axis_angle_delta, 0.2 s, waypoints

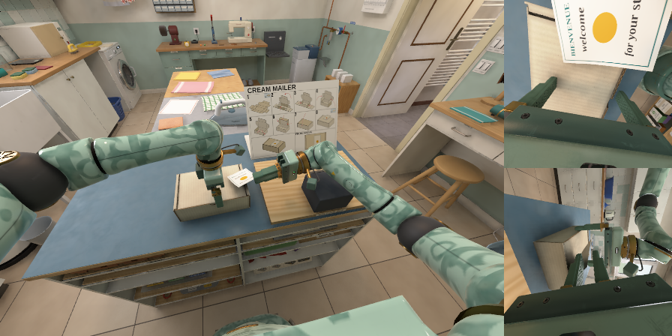R 470 -100 134, -4 97 -23, -20 22 96, 18. L 496 26 84, 5 1 -100, -100 -5 -5, 110. Base. Head -12 46. Camera 142 -16 523, 68 -14 -72, -20 -98 0

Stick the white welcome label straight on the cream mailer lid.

right position: 0.3 -0.1 -0.3
left position: 0.1 0.1 1.5; rotation: -0.89 0.46 -0.06 0.3
base: 0.0 0.0 0.0
